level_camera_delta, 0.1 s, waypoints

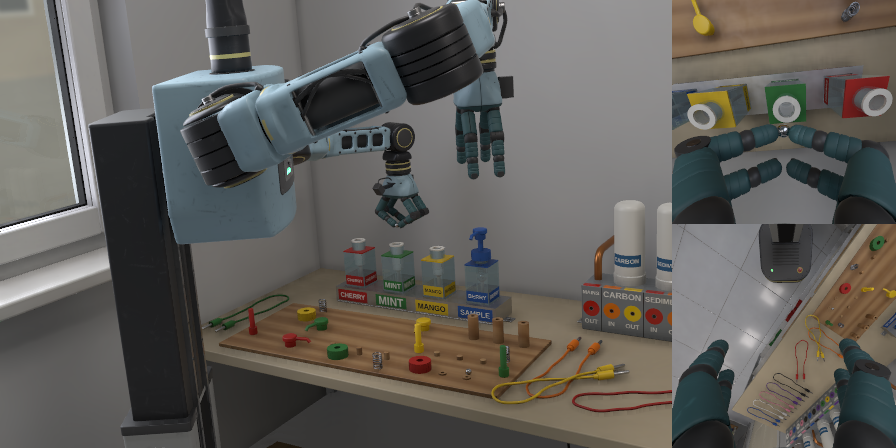R 197 225 1245, 0 100 0, 2 0 100, 112, tips 19 -66 131, 19 66 131, -19 66 131, -19 -66 131. L 117 498 1941, 0 100 0, -75 0 66, 7, tips 19 11 109, 19 -12 109, -19 -10 108, -19 10 108. Base. Camera 1482, -2 24 97, 100 8 0

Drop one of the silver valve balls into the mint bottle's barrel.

R501500500500500500500 L496523500500500501493t500498499i500503499m500500500r500500500 B500500500
